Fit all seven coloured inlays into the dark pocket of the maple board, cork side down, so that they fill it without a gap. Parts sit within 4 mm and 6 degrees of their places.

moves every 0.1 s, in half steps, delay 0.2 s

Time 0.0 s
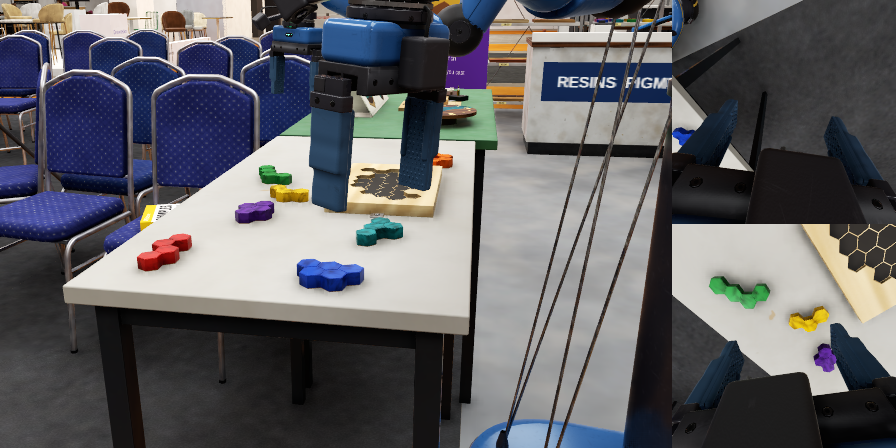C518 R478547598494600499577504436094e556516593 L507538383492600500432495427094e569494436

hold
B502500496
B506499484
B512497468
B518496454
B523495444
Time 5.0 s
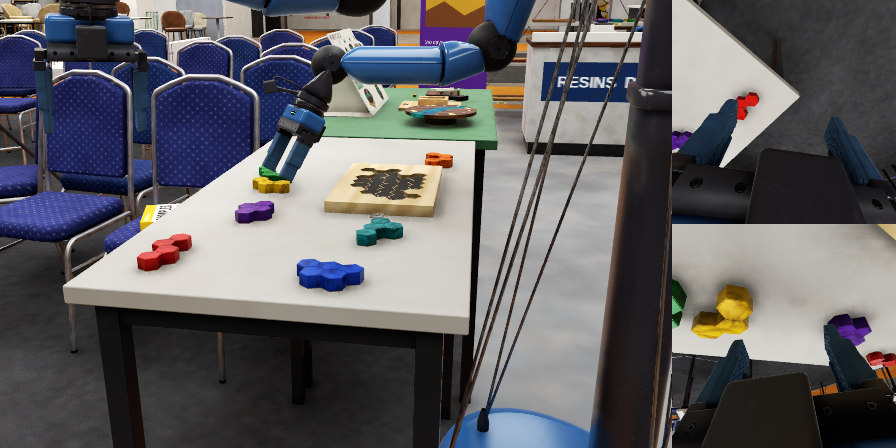C518 R468581579454586477545500410081e575524600 L426538458493600503407495464094e505494479

R478480535
R468496550500498500500
R464516556500496500500
R473524539
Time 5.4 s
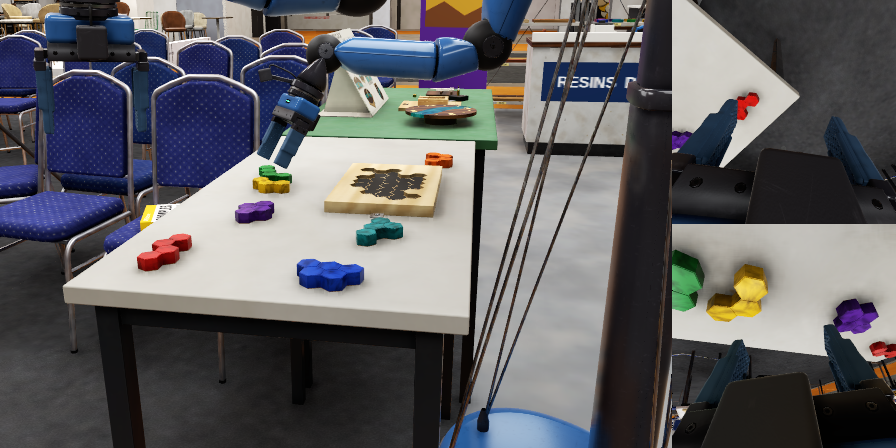C518 R464577586454585476546500411081e571523602 L426537458493600503407495464094e505494479

R489522520
R498512505
R500502500
hold
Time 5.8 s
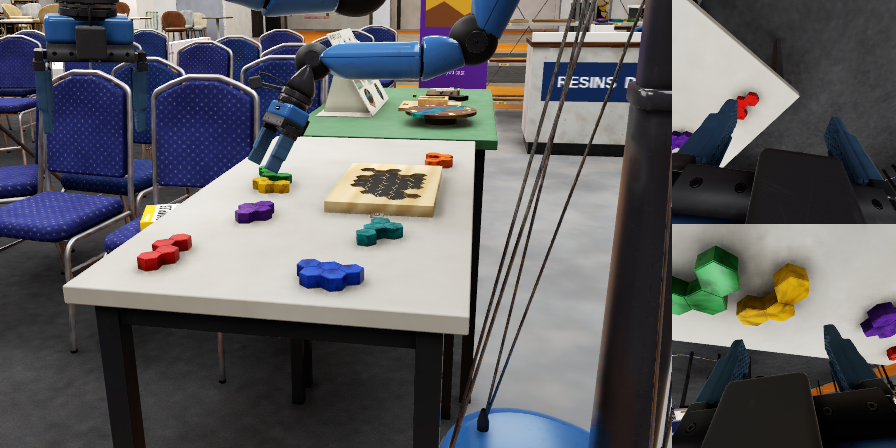C518 R460581591454585475547499412081e566521604 L425538458493600503407495464094e505494479

hold
hold
hold
R497502508
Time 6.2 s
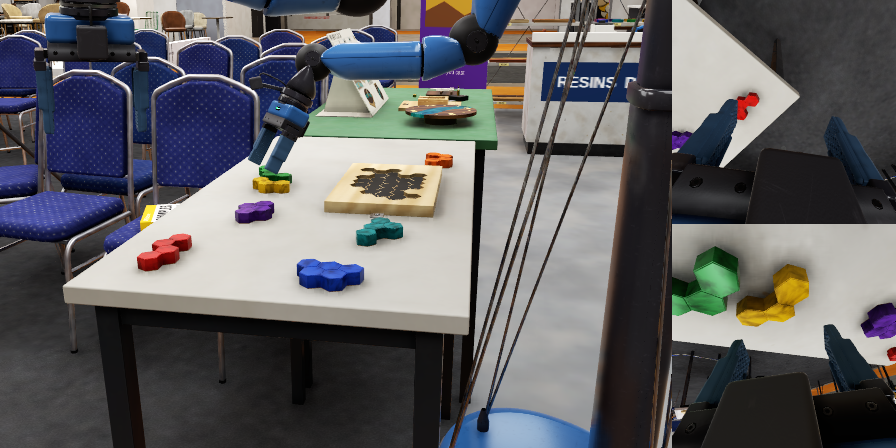C518 R460581591454585475547499412081e566521604 L426538458493600503407495464094e505494479

R493504514
R491510515
R493516514500502500500
R497520508
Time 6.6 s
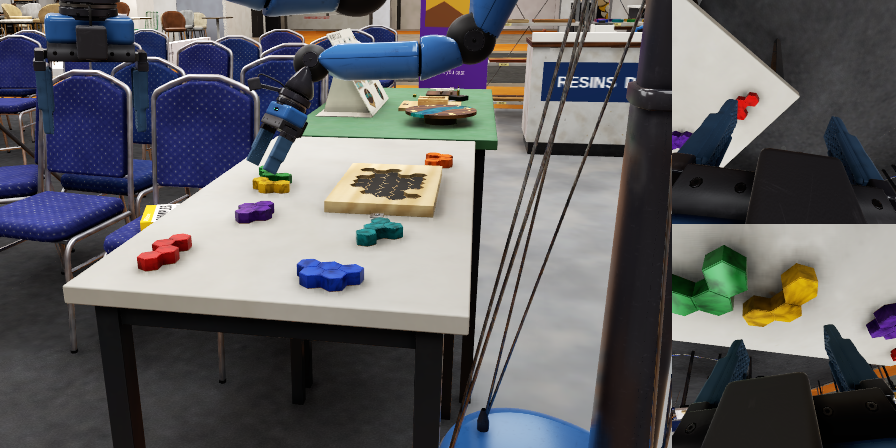C518 R458582593454585475547499412081e564520605 L426538458493600503407495464094e505494479

R499520503
R500520500
R502518499
R502514499
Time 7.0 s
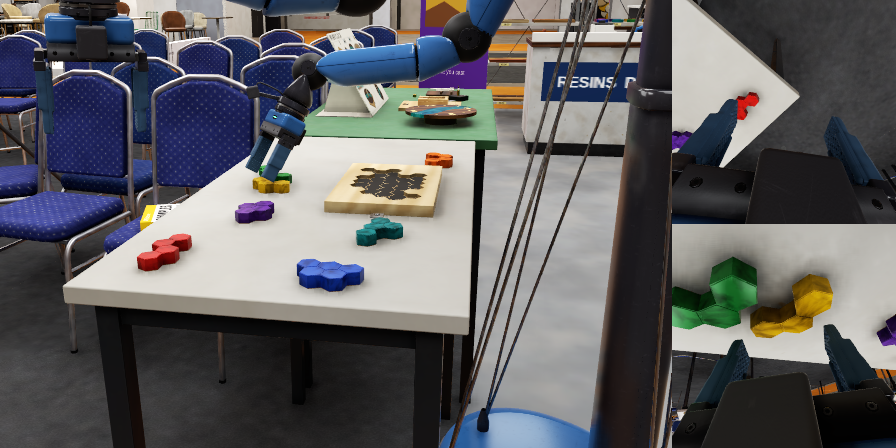C518 R458587594454585475546499411081e563519605 L426538458493600503407495464094e505494479

R500510500502500499460
R500506500502500499460
R500504500500500500460
R500502500500500500460
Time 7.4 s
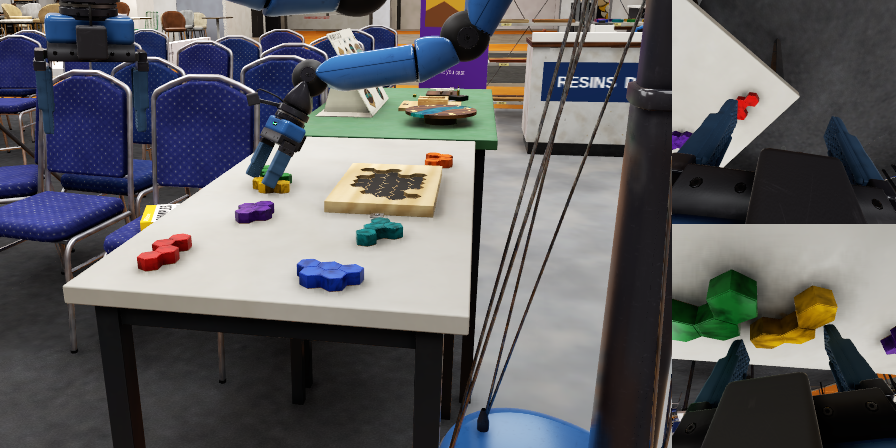C518 R458590594454586476546500411073e562519605 L426538458493600503407495464094e505494479

R500500500500500500490
R502500499500500500490
R502500499500500500490
hold
R500500500
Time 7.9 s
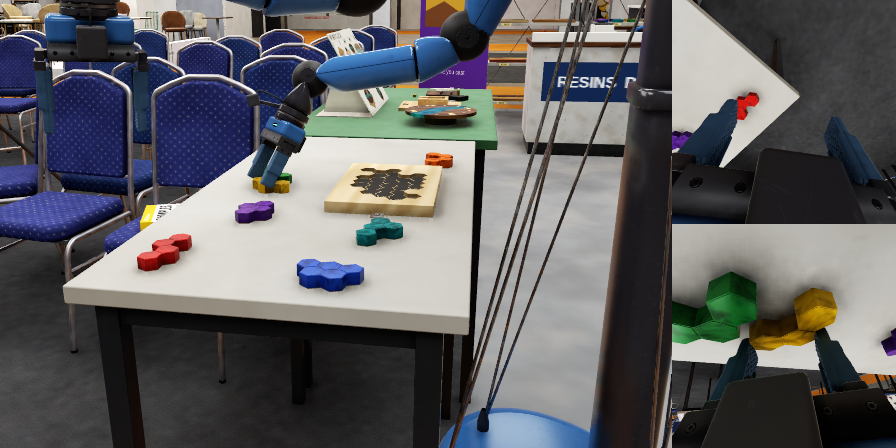C518 R458590594454586476546500411062e562519605 L426538458493600503407495464094e505494479

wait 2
R500488500 L501500502501504502487
R500474500 L500500506501510502500
R505456502500498500500 L503500512500518504500
R516442502500494500500 L504500520499528509500
R539446510500490500500 L506504526501538513500
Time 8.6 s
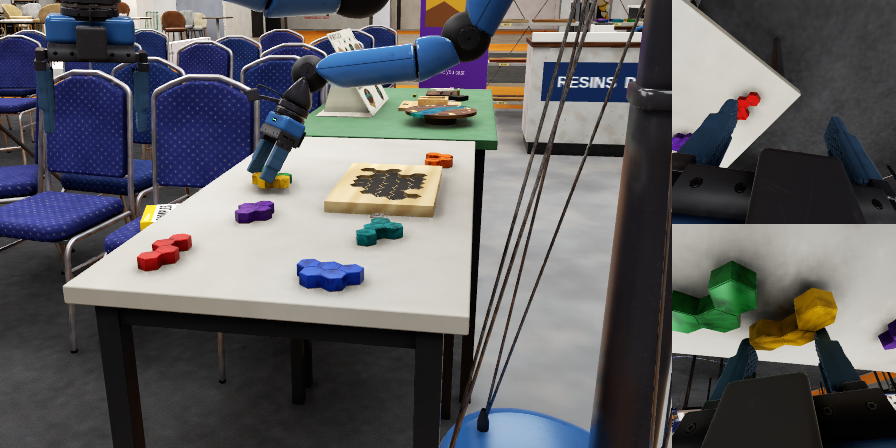C518 R458586594454586476546500411062e563519605 L426538459492600504405494469093e506494479

R566462519498486501500 L506504530500546515500
R592478525498482501500 L506508536498554516500
R609488529500482500500 L507512543497560519500
R617496532500482500500 L506518547495560519500
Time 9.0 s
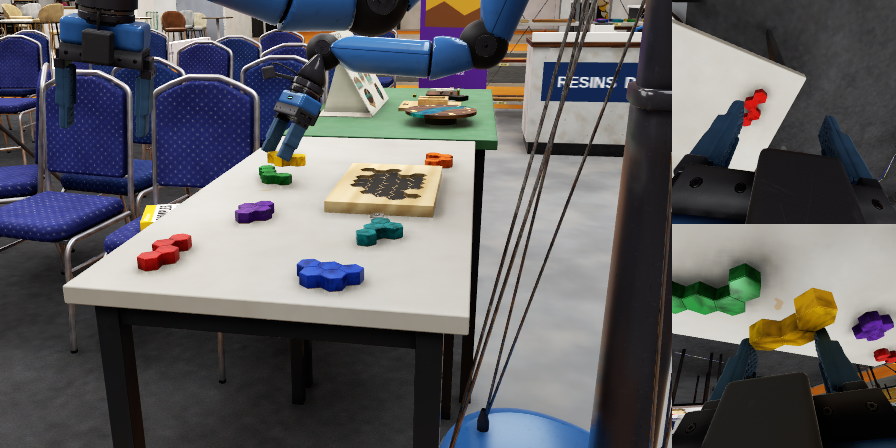C518 R469576597456585472554500416062e572523606 L427539465484598507401484500081e510500481

R619502532499482498500 L508524551493560520500
R618508530499482498500 L507530549491560521500
R614512531500482500500 L507536545490558519500
R599514527500482500500 L508542542490558519500
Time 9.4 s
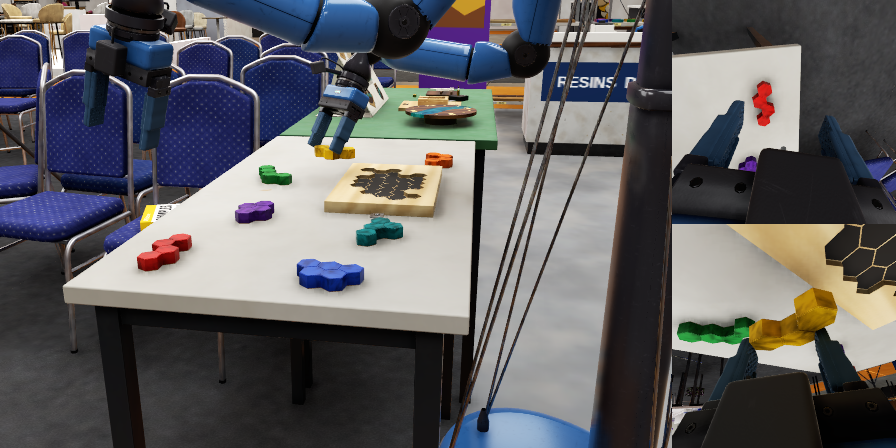C518 R497575605461585465566500425062e597528604 L428544477472595513419470550081e520509486

R582516521499484498500 L507546538489558520500
R555520512499488498500 L505548533487558520500
R529518508500492500500 L503550529487558520500
R512510504 L503552524487558520500
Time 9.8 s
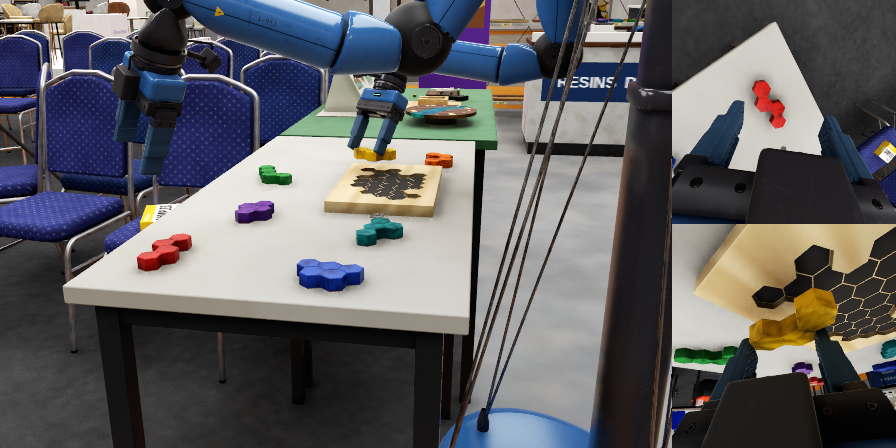C518 R515579610465585461574499433062e608528600 L430554485465592518453466582081e527515490

L503554523485556521500
L503554518485556521500
L503554514482556520500
L502548510483554522500
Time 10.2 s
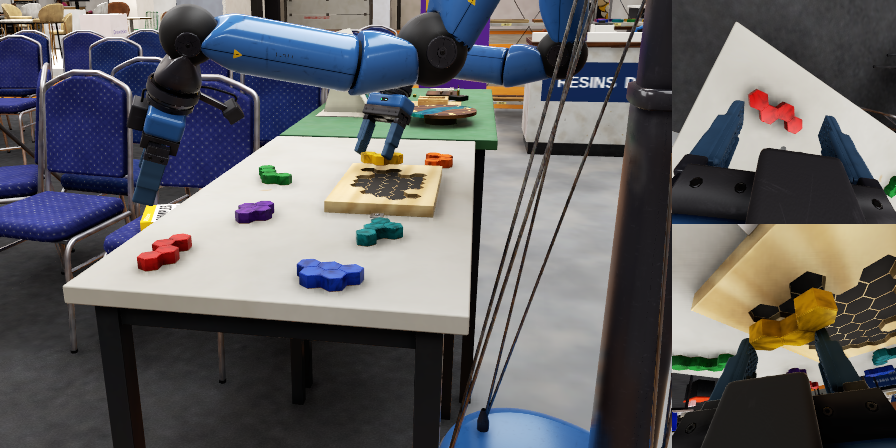C518 R517580610466585460575500434062e609528599 L430565490461589524492471595081e531517491

L501544508485554521500
L502538504484550519500
L501530502484544519500
L501524502487538516500
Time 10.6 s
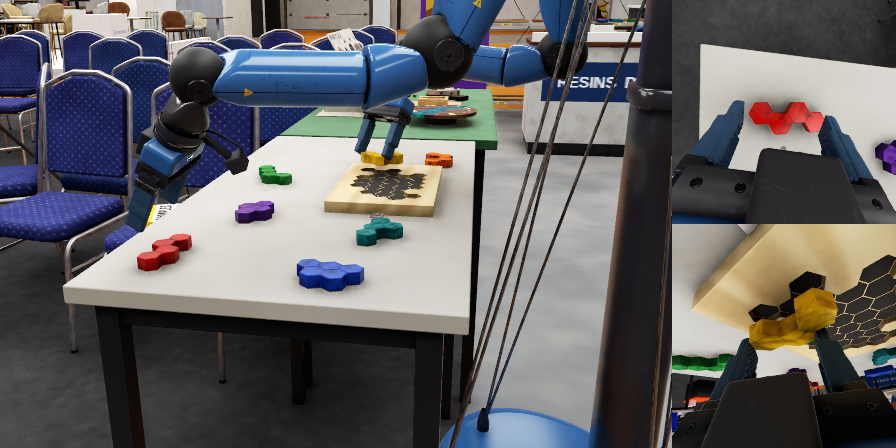C518 R517580610466585460575500434062e609528599 L430575492458586530536485592081e533518491

L500518500490528513500
L500512500495518509500
L503508501497512503500
L500502500497506503500
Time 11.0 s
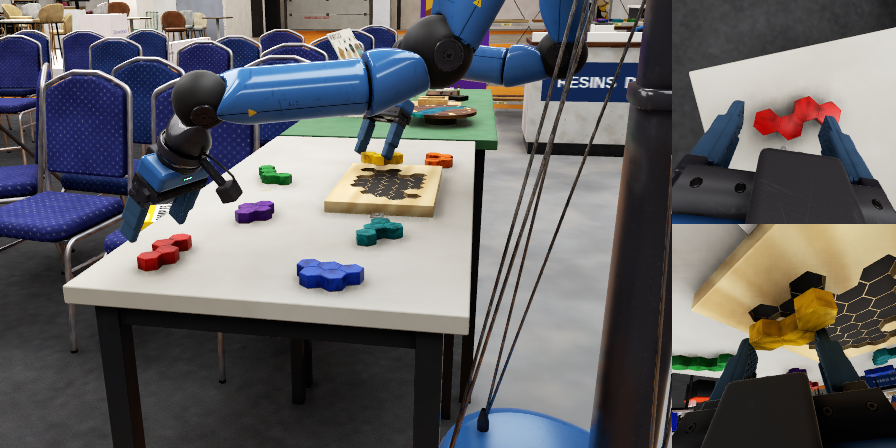C518 R517580610466585460575500434062e609528599 L430581493457584534560498580081e533518490

hold
hold
hold
hold
hold
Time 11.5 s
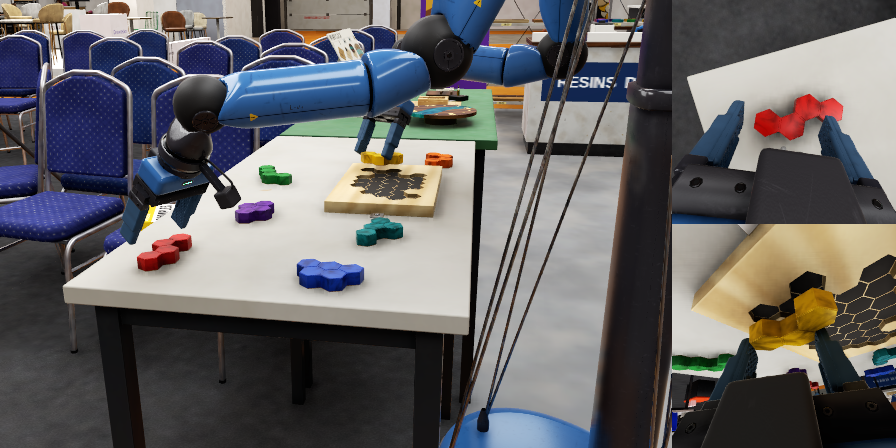C518 R517580610466585460575500434062e609528599 L430581493457583534562500578081e533518490

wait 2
R500502500 L504506498
R498504501 L503514497
R498510501 L503522497
R500514500 L500524500
R500516500 L500524500
R500516500502500499500 L500520500
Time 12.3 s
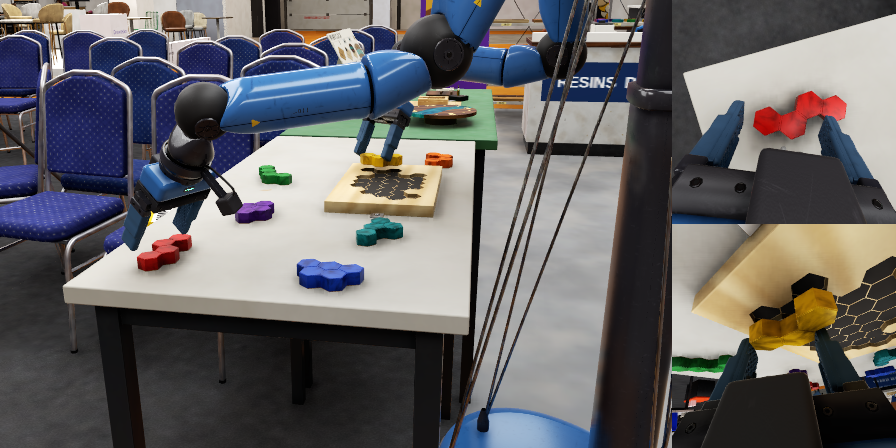C518 R516581610466585460575500434062e609528600 L431584492457583534562500578081e532518489

R502514499 L500514500
R502510499 L500510500500500500460
R500508500 L500506500500500500460
R500508500 L500504500500498500460
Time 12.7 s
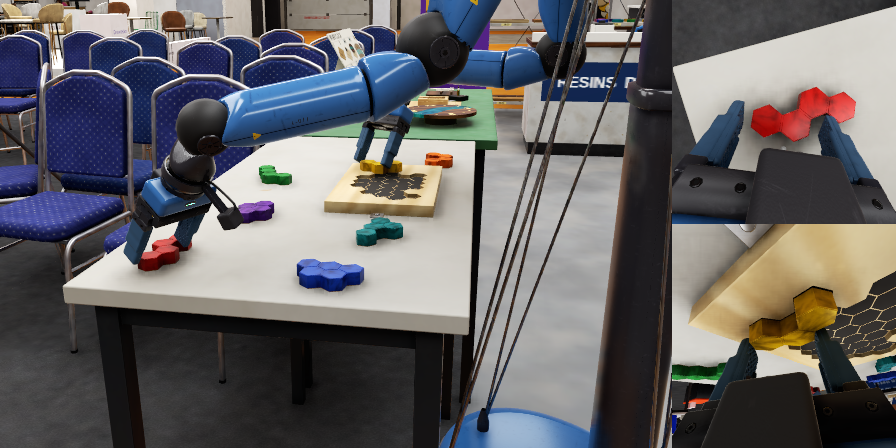C518 R516585610466586461575500434062e609528600 L431589492457583534562500578081e531517489

hold
L502500499500500500460
L502498499500500500460
L500498500500500500490
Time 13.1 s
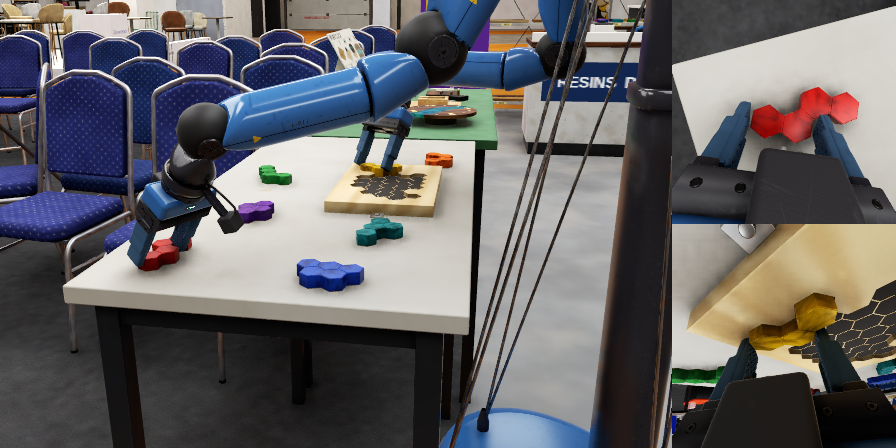C518 R516586610466586461575500434062e608528600 L431590492456583534561500579063e531517489

L498498501500500500490
L500498500500500500490
hold
L500500500
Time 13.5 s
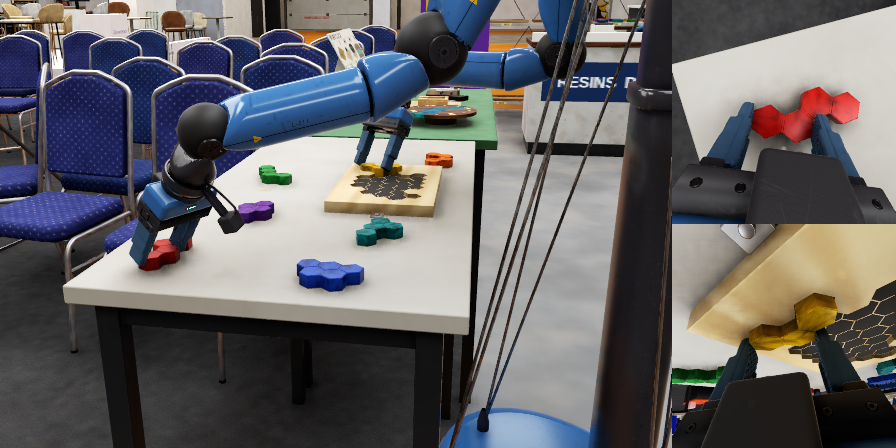C518 R516586610466586461575500434062e609528600 L431590492456584534561500579062e531517489

hold
hold
R500502500500500500510
R500502500500500500508
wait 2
